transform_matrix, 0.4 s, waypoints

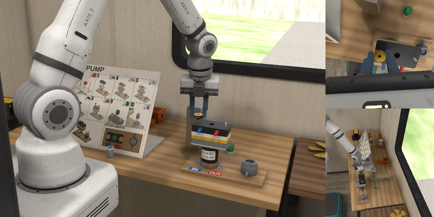R 507 -183 180, 15 5 -99, 29 -96 -1, 26. Base. Camera -508 -542 566, 85 40 -33, 43 -90 1
matrix: 0.943 0.294 0.154 0.507 0.289 -0.956 0.054 -0.183 0.163 -0.006 -0.987 0.180; gripper: 0.026
base: 0.000 0.000 0.000

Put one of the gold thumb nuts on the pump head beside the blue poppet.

matrix: 0.943 0.294 0.154 0.507 0.289 -0.956 0.054 -0.183 0.163 -0.006 -0.987 0.172; gripper: 0.015
